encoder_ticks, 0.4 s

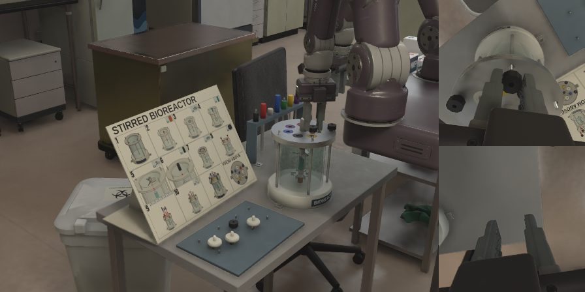R joints 20 28 26 100 0 26 -20, 414 -316 233, 0 0 -100, -1 -100 0, 30. L joints -34 19 23 125 0 13 168, 291 33 248, 0 0 -100, 72 70 0, 23. Torso joints 839. Base. Camera -407 1241 782, 59 -70 -40, -76 -65 0
2273,2371,2344,3185,2052,2338,1822,30,1662,2259,2312,3475,2050,2191,3961,23,839,0,0,2048

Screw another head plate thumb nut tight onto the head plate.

2273,2371,2344,3184,2052,2339,1823,30,1663,2284,2330,3465,2052,2159,3957,0,839,0,0,2048
